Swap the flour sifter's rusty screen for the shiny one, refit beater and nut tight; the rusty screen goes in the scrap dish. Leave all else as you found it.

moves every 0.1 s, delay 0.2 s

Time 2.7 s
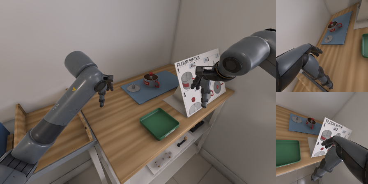C536 R563579347500600499511501599096t517487622i529606624m506607625r482607621e620561264 L464591363500600500490500400096t517513622i529394623m506393625r482393621e413599288

hold
B500500504
B502500514
B503500529
R498500501 L498500501 B505500543
L497501500 B506500555
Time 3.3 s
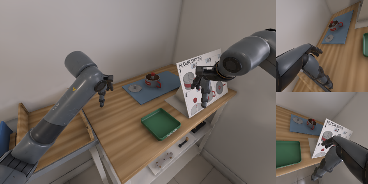C536 R563579347500600500511500599096t517487622i529606624m506607625r482607621e619561264 L464591363500600500490500401096t517513622i529394623m506393625r482393621e412599288

R497500501 B507500563
L499500500 B508501570
L499499500 B508501573
B508501575
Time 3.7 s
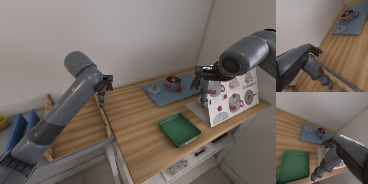C536 R563579347500600499511501599096t517487622i529606624m506607625r482607621e619561264 L463591363500600500490500401096t517513622i529394623m506393625r482393621e412599288

B508501573
B508501568
B508500561
B506500551
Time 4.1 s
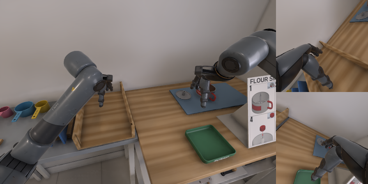C536 R563579347500600499511501599096t517487622i529606624m506607625r482607621e619561264 L463591363500600500490500401096t517513622i529394623m506393625r482393621e412599288

B504500540
B503500527
R502499498 L502499499 B502500513
L503500500
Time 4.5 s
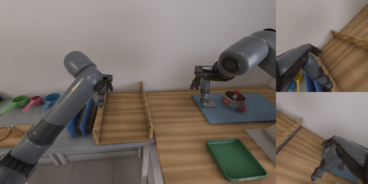C536 R563579347501600499511501599096t517487622i529606623m506607625r482607621e620561263 L463591363500600500490500401096t517513622i529394623m506393625r482393621e413599288

hold
hold
hold
hold
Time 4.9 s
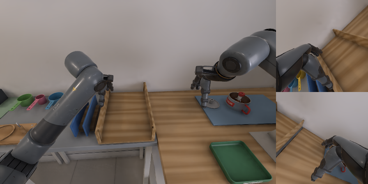C536 R563579347500600499511501599096t517487622i529606623m506607625r482607621e619561264 L464591363500600500490500401096t517513622i529394623m506393625r482393621e412599288

hold
R501500500
hold
hold
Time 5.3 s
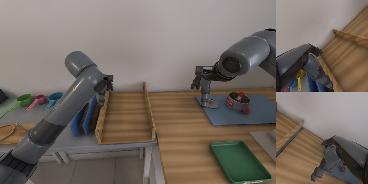C536 R563579347500600499511501599096t517487622i529606623m506607625r482607621e620561264 L464591363500600500490500401096t517513622i529394623m506393625r482393621e413599288

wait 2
R498501499500499501500
R495503498499499503500
R492504497498498505500e502500497
R489505496497497508500e502499497
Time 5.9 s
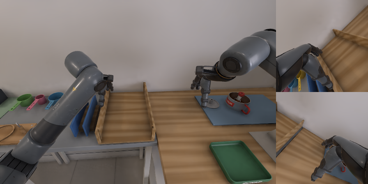C536 R563580347499600499510501599096t517487622i529606624m506607625r482607621e620561263 L464591363500600500490500401096t517513622i529394623m506393625r482393621e413599288

R486506495496497510500e502501497
R484507494496497512500e502502496
R482506493496497514500e502501495
R480506492495497516500e503502494
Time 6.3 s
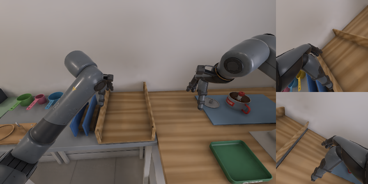C536 R556582344485599493505508600096t517487622i529606623m506607625r482607621e620561262 L464590363500600500490500401096t517513622i529394623m506393625r482393621e413599288

R478503492494498519500e503502494
R477501492493500521500e503502494
R477498492492501524500e503503493
R479493494491502526500e503503493
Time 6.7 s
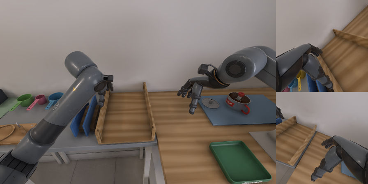C536 R546584341459590485499517599096t517487622i529606623m506607625r482607621e621562260 L464591363500600500490500401096t517513622i529394623m506393625r482393621e413599288

R482489497491505528500e504501491
R486486502490508530500e505502489
R491483507489510531500e504503490
R499482514488513532500e504504489
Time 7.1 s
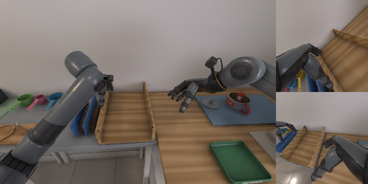C536 R536578339425563478497529596096t517487622i529606623m506607625r482607621e623562256 L464590363500600500490500401096t517513622i529394623m506393625r482393621e413599288

R508481520487517533500e504502489
R518484527485521533500e504502489
R529487535483525534500e504503488
R538489543481530536500e503504490
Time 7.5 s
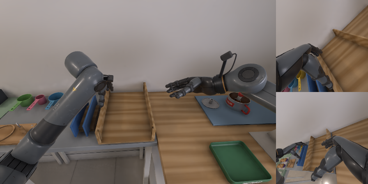C536 R538569348402517493501547588096t517487622i529606623m506607625r482607621e625564252 L464591363500600500490500401096t517513622i529394623m506393625r482393621e413599288

R543490550478535541500e501506495
R537487549476535545500
R525483542477532547500
R513479532480527547500
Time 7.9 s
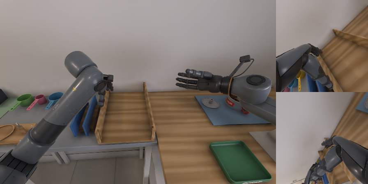C536 R555562370416465542503574567096t517487622i529606623m506607625r482607621e625566250 L464591363500600500490500401096t517513622i529394623m506393625r482393621e412599288

R507479524482523548500
R505482517484521549500e489513519
R505486512486520549500e490510517
R505489507488518550500e488509519
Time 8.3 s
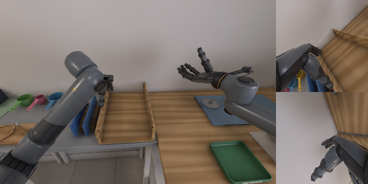C536 R562554382466443575472582550096t517487622i529606623m506607625r482607621e621572257 L464591363500600500490500401096t517513622i529394623m506393625r482393621e413599288

R505495503488517551500e488511517
R506500500489517551500e488510516
R511506497489517550500e489508513
R516511495490517550500e492506509
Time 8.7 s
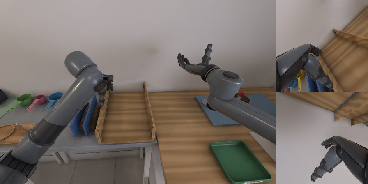C536 R567551386530457585433554551096t517487622i529606623m506607625r482607621e616576264 L464591363500600500490500401096t517513622i529394623m506393625r482393621e413599288

R521517494490518550500e494505506
R525522492489520550500e497504503
R526525490489521547500e499502500
R526526488490522545500e501501498
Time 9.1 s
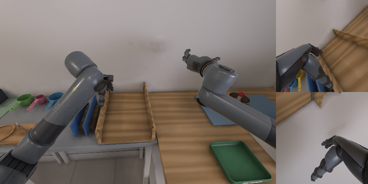C536 R578561382569516571428501569096t517487622i529606623m506607625r482607621e614578267 L464591363500600500490500401096t517513622i529394623m506393625r482393621e413599288

R523524486491522543500e502500497
R519523484491522539500e502500497
R515521484492523536500e502500497
R511518484492522532500e501500498
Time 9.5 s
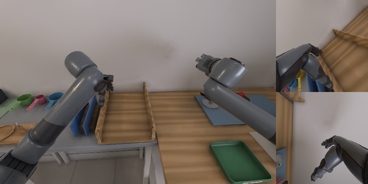C536 R588573375560567543463476590096t517487622i529606623m506607625r482607621e615579265 L464591363500600500490500401096t517513622i529394623m506393625r482393621e413599288

R508516484493521529500e501500498
R506514484493520526500e502500497
R505512484493519522500e502500498
R504509486494517519500e501500499
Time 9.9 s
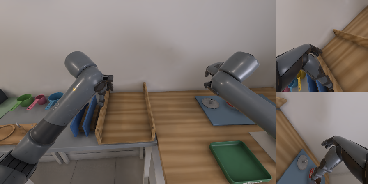C536 R591582367533592519505478598096t517487622i529606623m506607625r482607621e615579264 L464591363500600500490500401096t517513622i529394623m506393625r482393621e413599288

R502507487495516516500e501500498
R502506488495514514500e501498499
R501505490495512511500e501499499
R501504492496510509500
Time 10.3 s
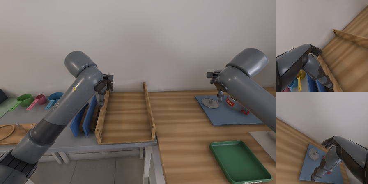C536 R591585362514599507530489595096t517487622i529606623m506607625r482607621e616579263 L464591363500600500490500401096t517513622i529394623m506393625r482393621e413599288

R501502494497507507500
R500502495498505505500
R500501497499503502500
Re502497499
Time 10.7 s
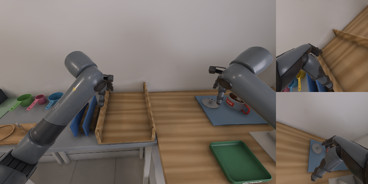C536 R591587358501600500544499590096t517487622i529606623m506607625r482607621e616580263 L464591363500600500490500401096t517513622i529394623m506393625r482393621e413599288

hold
R500500500500500500500
hold
hold
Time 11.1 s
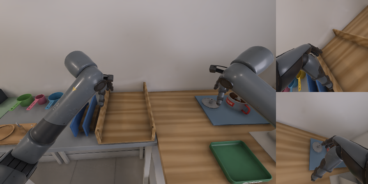C536 R591587358500600500545500589096t517487622i529606623m506607625r482607621e616579263 L464591363500600500490500401096t517513622i529394623m506393625r482393621e413599288

hold
Rr501485502
Rr504457493
Rr505438466
Rr503450448
Rr501477455
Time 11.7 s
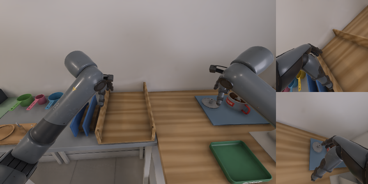C536 R591587358500600500545500589096t517487622i529606623m506607625r487552603e616579263 L464591363500600500490500401096t517513622i529394623m506393625r482393621e413599288

hold
Rr500500492
hold
hold
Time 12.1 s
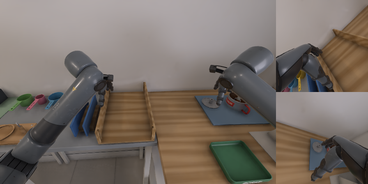C536 R591587358500600500545500589096t517487622i529606623m506607625r487540567e616579263 L464591363500600500490500401096t517513622i529394623m506393625r482393621e413599288

Lr501516502
Lr504543493
Lr505562466
Lr503549449
hold
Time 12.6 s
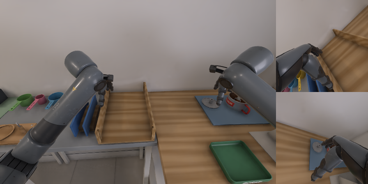C536 R591587358500600500545500589096t517487622i529606623m506607625r487540567e616579263 L464591363500600500490500401096t517513622i529394623m506393625r486437613e413599288

Lr500505479
Lr500501493
R501500500t500502501i500499501m500498500 Lr500500495
R508501504500501500500t500507502i499493501m500493500
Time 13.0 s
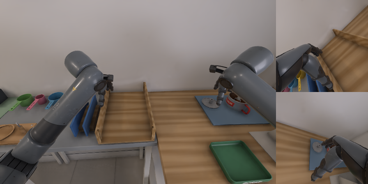C536 R591587358500600500545500589096t517487622i529606623m506607625r487540567e616579263 L464591363500600500490500401096t517513622i529394623m506393625r487460571e413599288

R517502509500503500500t500511502i499489501m500488500
R527504515500505500500t500510501i499486501m500488500
R535506520500507500500t500512500i499488500m500488500
R540507523500507500500t500510500i499489500m500488500
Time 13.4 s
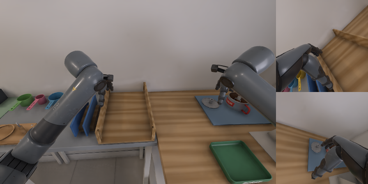C536 R598588361500600500549500587082t517497624i528595625m506596625r487540567e616578263 L464591363500600500490500401096t517513622i529394623m506393625r487460567e413599288

R542507523500507500500t500511500i499489500m500488500
R542507524501508500500t500512500i500495500m500489500
R542507524501508500500t500508500i500497500m500497500r500500499
R542508524501508499500t500499500i500499500m500499500
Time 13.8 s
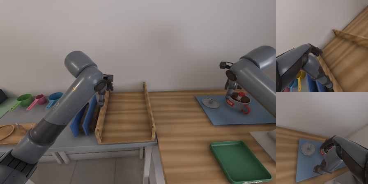C536 R616591371499600499559501581055t517510624i527581625m506582625r487540567e614576268 L464591363500600500490500401096t517513622i529394623m506393625r487460567e413599288

R542508524501508499500t500501500i500496500m500498500
R541509523501507499500t500507499m500495499
R539509522501507499500t501524496i499489498m500488497r500500498
R532508519501506499500t500501500i500499500m500499500r500500501
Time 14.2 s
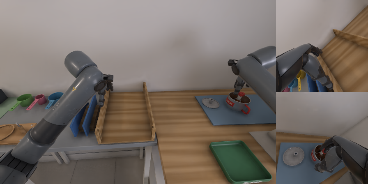C536 R635595381499600499567501574048t517514624i526579625m506579624r487540566e608571277 L464591363500600500490500401096t517513622i529394623m506393625r487460567e413599288

R524507515501504499500r500500501
R515504508501503499500
R506501504
R502500501t500499500
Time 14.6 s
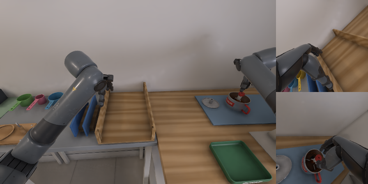C536 R646598387499600500572501569044t517517624i526577625m506577624r487540567e599565286 L464591363500600500490500401096t517513622i529394623m506393625r487460567e413599288

hold
hold
hold
R500508500t500505500i500495500m500496500
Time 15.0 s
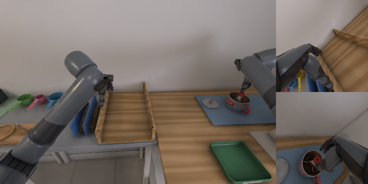C536 R646598388500600500573500569045t517516624i526577625m506577624r487540567e599565287 L464591363500600500490500401096t517513622i529394623m506393625r487460567e413599288

R500517499m500495500
R500520498t500505500i499495500
R500517499t500505500i499494500m500495500
R500510499500500500500t500504500i499494500m500495500
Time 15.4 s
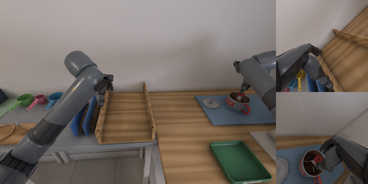C536 R646604387500600500573500569037t517520624i526573625m506573624r487540567e599568286 L464591363500600500490500401096t517513622i529394623m506393625r487460567e413599288

R500504499t500504500i499494500m500495500
R500500500t500504500i499494500m500495500
Rt500505500i499494500m500495500
Rt500505500i499494500m500495500
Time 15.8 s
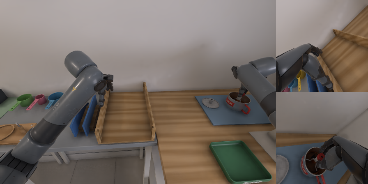C536 R646606387500600500573500569026t517525624i525566625m506567624r487540567e599569285 L464591363500600500490500401096t517513622i529394623m506393625r487460567e413599288

Rt499500500i500498500m500495500
Rt500502499i500497499m500499500
Rt501517495i499490497m500494497r500500499
Rt503533488i499483494m500487494r500500497
Rt505542481i498478491m500482491
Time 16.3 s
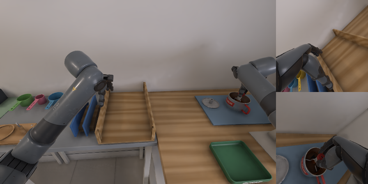C536 R646607387500600500573500569019t517527623i525562625m506563624r487540566e599569285 L464591363500600500490500401096t517513622i529394623m506393625r487460567e413599288

Rt505540482r500500497
Ri498478491m500481491r500500497
Rr500500497
Rr500500497
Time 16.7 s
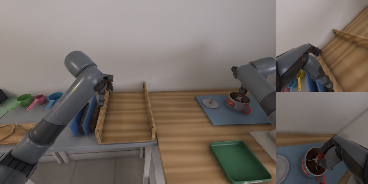C536 R646607387500600500573500569017t516529623i525561625m506563624r487540562e599569285 L464591363500600500490500401096t517513622i529394623m506393625r487460567e413599288

hold
R500499499r500501497
hold
hold
R500488499r500501498 Lt500497501i500502501m500503500
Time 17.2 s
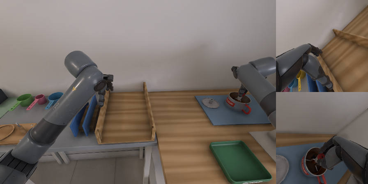C536 R646607387500600500573500569017t516529623i525561625m506563624r487541558e599569285 L464591363500600500490500401096t517513622i529394623m506393625r487460567e413599288

R500477498 Lt500492502i499508501m500508500
R496471497500500500500 Lt500488502i499511501m500512500
R489472493500501500500e511494492 L501499498t500490501i499512500m500512500
R478480484500503500500 L508499493501498497500t500489500i499511500m500512500
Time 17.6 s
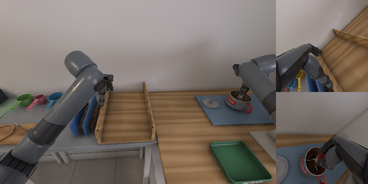C536 R646599387500600500573500569017t515529623i525561625m506563624r487542557e600567285 L464591363500600500490500401088t517506624i528402625m506400625r487460567e412599288

R467491476499504500500t508539481r500501500 L517499486502495493500t500490500i499512500m500512500
R460498471499505500500 L528499479503493490500t500490500i499512500m500512500
R457498470500506501500 L535499474503491488500t500489500i499505500m500510500
R456499470500506501500 L538499471503490486500t500491500i500505500m500505500
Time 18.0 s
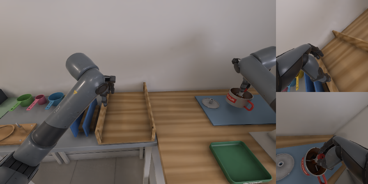C536 R635595380501600500576499565017t516529623i525561625m506563625r486542556e609573275 L469591360507600502495503400064t517494624i527415625m506414625r487460567e415603286

R456499470499506501500 L539500470504490485500t500499500r500500499
R456499470499507501500e503512490 L540500470504490485500t501487498i499511499m500508498r500500498
R456498470499508501500e501509494 L540500471504490486500t500499500i500502500m500502500r500500499
R457498470498509500500 L540499471503490486500t500490498i500505499m500505499
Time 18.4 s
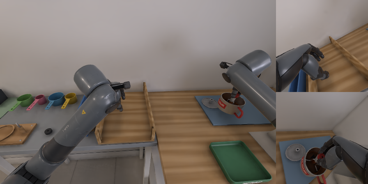C536 R614595365500600501582499557017t517529623i525561625m506563625r486543556e612580268 L489590346529595512513508401046t517485624i526423625m506422624r487460566e424612282

R456499471498511500500e494508503 L540500471503490486500t499504500i500496500m500497501r500500501
R454498472499512501500e507480501 L540500470504491485500
R454498472500513501500e518445501 L540500470504491485500
R457497470499515500500e516429502 L540500470504490486500
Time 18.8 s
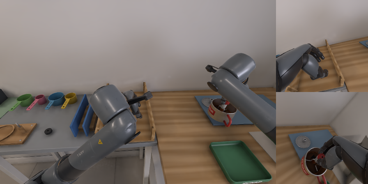C536 R597595354500600501589500546017t517529623i525561625m506563624r486543556e613579267 L505590335544587521528509404039t517480623i526425624m506424624r487460566e434617278

R458499468498517501500e503430508 L540501470503490486500e527507495
R458499469499517501500e492437512 L541500471503490485500e527505494
R457499471499517501500e485446515 L540502472504490485500e529504491
R459499472499517501500e480456517 L539508472504491486500e526506488
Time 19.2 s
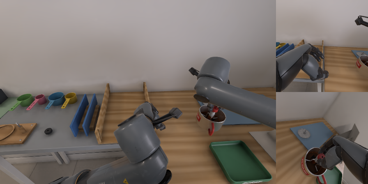C536 R576595340501600501598499522017t517529623i525561625m506563625r486543556e615551270 L525589321559572536546506411045t517484623i526422624m506422625r487460567e445620276

R463501474499515501500e479467516 L536516473503492487500e520506486
R473509481499510500500e483480513 L526529481502494491500e504507485
R484517489499506500500e487489510 L515539489501497495500e489508485
R493521496499503501500e492493506 L505538496e483507488
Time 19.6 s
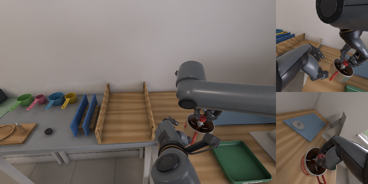C536 R561597330501600501600499501017t517529623i525561625m506563625r486543556e607537277 L541596311566559547558501418045t517484623i526422624m506422625r487460567e453623270

R497520499e494494504 L501529499e485504492
R499513500e496495502 L500517500e491502496
R500505500e497495501 L500507500e496501499
Rt507538482i498478490m500480489e498496500
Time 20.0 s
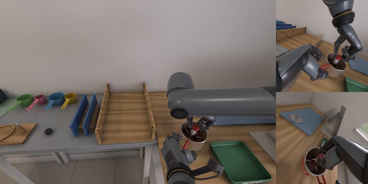C536 R559606328500600500600500499017t517529623i525561625m506563625r486543556e604535279 L542609310566557548558501419045t517484623i526422624m506422625r487460567e448625266

hold
hold
L499500500500500499500
hold
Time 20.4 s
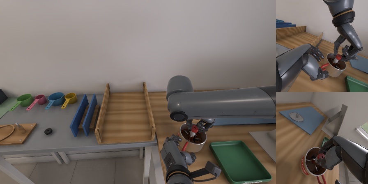C536 R559606328500600500600500499017t518529623i525561625m506563624r486543556e604534279 L542609310566558548558501419045t517484623i526422624m506422625r487460567e447625266

hold
R499501500
R499503500501501499500e496496502
R500504500e495493502
